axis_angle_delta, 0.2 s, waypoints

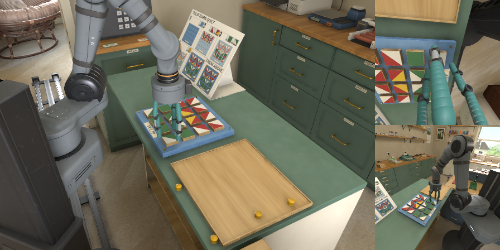R 318 -225 64, 0 0 -100, -100 -7 0, 61. Base. Camera -411 -568 671, 76 29 -58, 36 -93 0

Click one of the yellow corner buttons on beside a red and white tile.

position: -2.4 -2.0 1.0; rotation: 0.33 0.20 -0.92 0.6; gripper: 2.8
base: 0.0 0.0 0.0
